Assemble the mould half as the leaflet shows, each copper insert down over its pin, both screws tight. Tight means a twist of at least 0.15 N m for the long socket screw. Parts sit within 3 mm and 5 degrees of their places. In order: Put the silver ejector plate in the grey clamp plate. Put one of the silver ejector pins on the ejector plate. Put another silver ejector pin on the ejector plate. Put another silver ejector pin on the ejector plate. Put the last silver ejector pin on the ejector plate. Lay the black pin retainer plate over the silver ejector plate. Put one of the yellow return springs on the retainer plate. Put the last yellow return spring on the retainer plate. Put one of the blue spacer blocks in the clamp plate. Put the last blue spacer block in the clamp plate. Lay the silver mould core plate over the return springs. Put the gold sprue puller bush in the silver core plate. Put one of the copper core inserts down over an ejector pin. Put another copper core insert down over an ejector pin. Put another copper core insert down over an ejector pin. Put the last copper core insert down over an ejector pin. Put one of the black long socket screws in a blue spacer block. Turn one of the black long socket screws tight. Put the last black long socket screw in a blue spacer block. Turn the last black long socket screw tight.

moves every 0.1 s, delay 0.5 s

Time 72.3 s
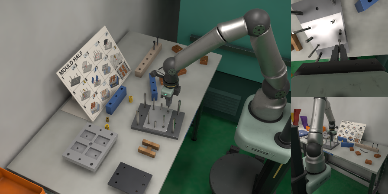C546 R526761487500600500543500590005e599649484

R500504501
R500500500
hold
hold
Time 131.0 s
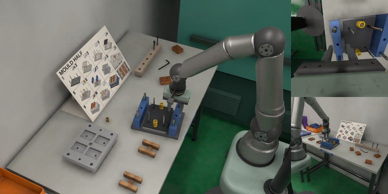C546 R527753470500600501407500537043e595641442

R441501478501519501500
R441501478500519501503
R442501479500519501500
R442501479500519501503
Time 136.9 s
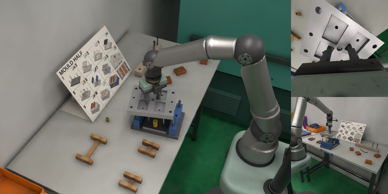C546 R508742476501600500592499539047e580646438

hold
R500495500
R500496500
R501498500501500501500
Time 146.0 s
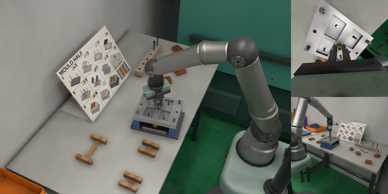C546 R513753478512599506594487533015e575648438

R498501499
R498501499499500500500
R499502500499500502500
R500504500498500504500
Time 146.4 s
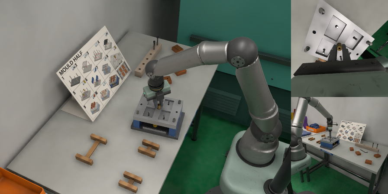C546 R513755479511599507594488532015e574648438

R500504500498500505500
R500505500498500505500
R500505500497500505500
R500505501497500505500
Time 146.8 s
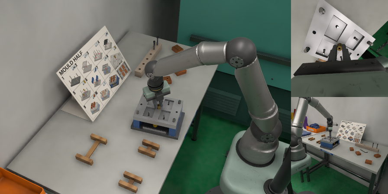C546 R513755479511599506594488532015e574648439

hold
R500501500
hold
hold
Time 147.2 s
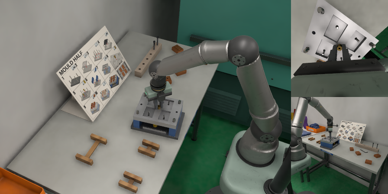C546 R513757479504600503594495533015e576648440

R500501500500500500513
hold
hold
hold
R500495500
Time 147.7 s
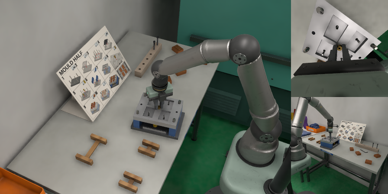C546 R513758479500600501595499532015e577647441

R500485500
R499477509500498500506
R497474527500496500500
R494479542500494500510
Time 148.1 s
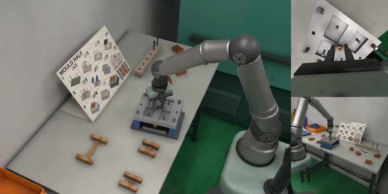C546 R513758479500600501595499532028e577647441

R493488550500492500500
R493494547500492500503
R495497536500494499500
R498498521500497500500
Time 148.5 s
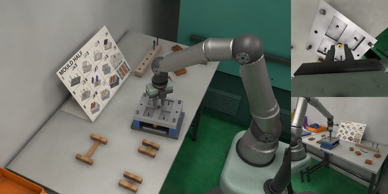C546 R513751482500600501594499535034e579646442

R499499508500499500500
R500500502
hold
R500500500
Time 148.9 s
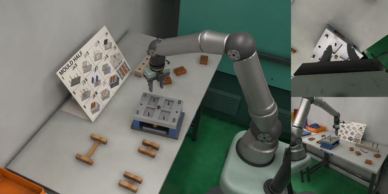C546 R510746500500600501590500544045e575649448

B500498500
B500492500
B500482500
B501472500
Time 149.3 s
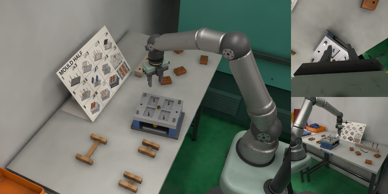C546 R509746506501600500589499546045e572651451

B501462500
B500454500
B500448500
B501442500
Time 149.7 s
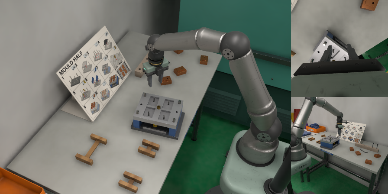C546 R510745507501600501589499546045e574651454

B501438500
B500435500
B501433500
B501433499
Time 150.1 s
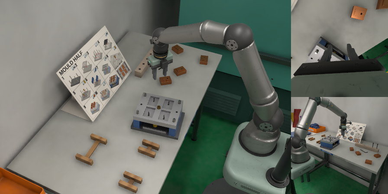C546 R518745523501600501589499546045e583651472

B500435499
B501438500
B501443500
B501449500
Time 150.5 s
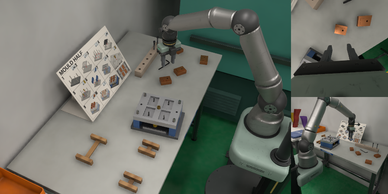C546 R530745549501600501589499546045e595651498

B501456500
B500464500
B500472500
B500482500
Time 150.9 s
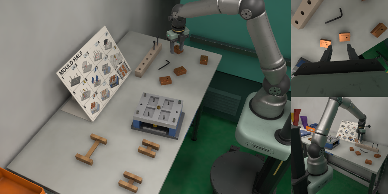C546 R543746575501600500589499546045e607651523

B500492500
hold
hold
hold
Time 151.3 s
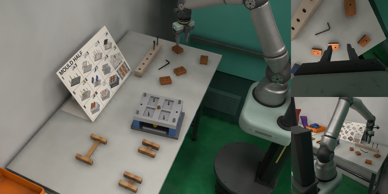C546 R551745591501600500589499546045e614651538

hold
R499506507500499500503
R498513514500498500507
R497522524500496500500
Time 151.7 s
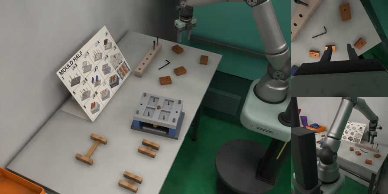C546 R552746594501600500589499546045e615651540

R496528531500495500505
R495533536500494500500
R494534537500494500504
R495534535500494500500
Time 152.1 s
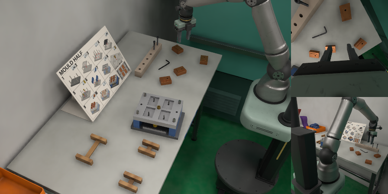C546 R552746595501600501588499547047e614652540

R496532530500495500500
R498526518
R499518507501499501500
R500509501
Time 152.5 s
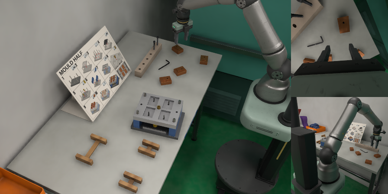C546 R550758608501600500585499553057e607660550

hold
hold
hold
hold
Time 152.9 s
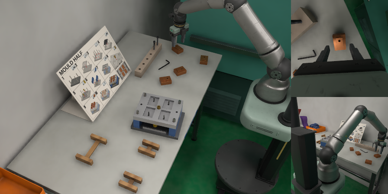C546 R549772620501600500581499559061e601671561

R500506499
R501511498500499500500
R501512499
R501511500
R500507500
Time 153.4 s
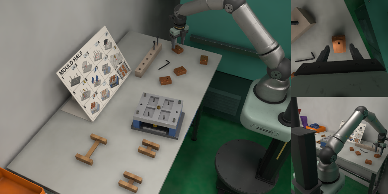C546 R549774621501600501581499559061e601671561

R500503500499500500460
R500501500499500500460
R500501500500500500460
R500501500501500500490
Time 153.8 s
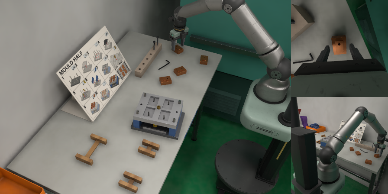C546 R549778620501600501580499560061e600672562

R500499500500500500490
R500489500500500500490
R499476499500499500500
R498461490500496500500
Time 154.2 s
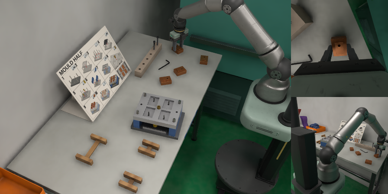C546 R549780620500600500580500560044e600673563

R495454478501491500500
R492464460501484500500
R490479446500478499500
R488489440500475499500
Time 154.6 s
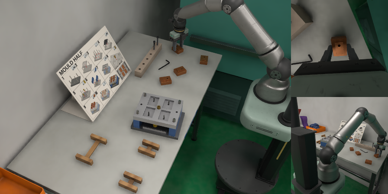C546 R549777620501600500580500560044e601671561

R488491440500475500500
R488492440500475500500
R488492439501475499500
R488492439501475499500
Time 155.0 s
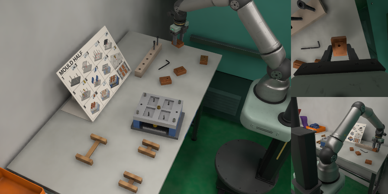C546 R547762610500600501571499570044e605663554

R489491440500476500500
R489492440500476500500
R488492439500475499500
R488492439500475499500
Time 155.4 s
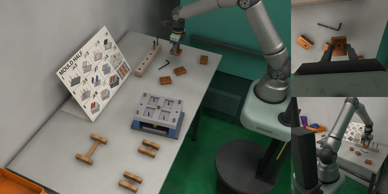C546 R542758584501600502539498592044e609656542

R488491440500475500500
R488491440500475500500
R488492440501475500500
R488492439501475500500
